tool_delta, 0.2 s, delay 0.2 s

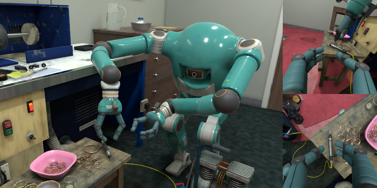R -104 462 824, 1 96 -27, -92 -10 -38, 27, tips 0 -23 145, 12 21 146, -12 21 146. L 4 476 897, -64 20 -74, -77 -15 62, 32, tips 0 25 145, 12 -24 147, -12 -24 147. Camera 996, 1 33 94, 100 -3 0

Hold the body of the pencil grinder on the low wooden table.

R491505529500500500499t500500500i500500500m500500500 L500500500500500500499t500500501i500500500m500500500
